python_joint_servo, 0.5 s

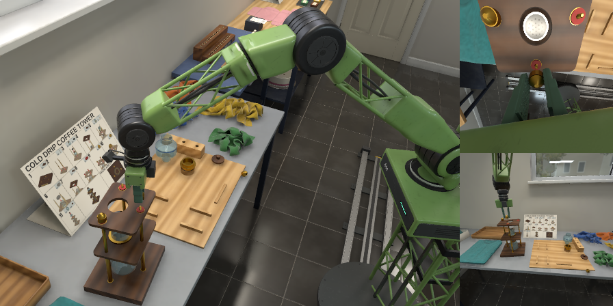R joints -16 52 71 0 56 -167, 1004 272 363, 0 0 -100, 6 -100 0, 24. Torso joints 816. Base. Camera 816 1062 1189, -4 -78 -63, -99 -3 10
arm.servo_j([-0.281, 0.912, 1.247, -0.003, 0.984, -2.920])
arm.gripper.move(0.024)
torso.move(0.816)
base.move(0.000, 0.000, 0.000)

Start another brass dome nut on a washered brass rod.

arm.servo_j([-0.281, 0.925, 1.256, -0.003, 0.962, -2.928])
arm.gripper.move(0.001)
